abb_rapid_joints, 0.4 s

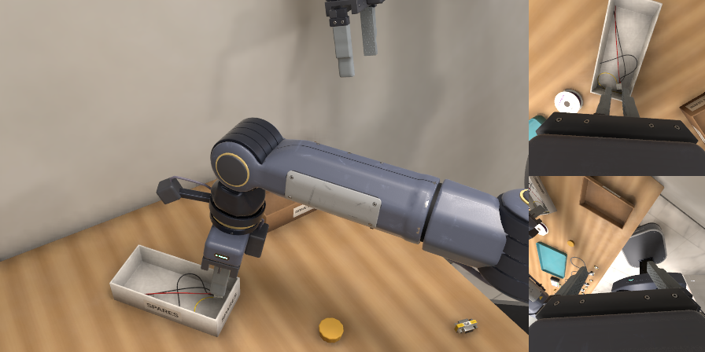R joints -21 41 -4 55 3 96 39, 523 -52 1047, -20 28 -94, -35 -92 -20, 110. L joints 16 71 56 45 102 -81 -164, 699 223 840, 17 6 -98, -10 -99 -8, 19. Torso joints 442. Camera 601 695 1458, 6 -75 -66, -100 -9 1
T_ROB_R: MoveAbsJ [-20.9,41.4,-4.2,54.8,3.0,96.0,38.8], vmax, fine, tool0;
T_ROB_R: g_MoveTo 109.5;
T_ROB_L: MoveAbsJ [16.2,71.0,56.3,44.6,101.8,-81.2,-164.1], vmax, fine, tool0;
T_ROB_L: g_MoveTo 18.9;
Set_torso [441.6];

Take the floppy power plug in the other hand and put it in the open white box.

T_ROB_L: MoveAbsJ [14.7,63.3,58.8,44.6,104.8,-88.9,-165.2], vmax, fine, tool0;
T_ROB_L: g_MoveTo 58.9;
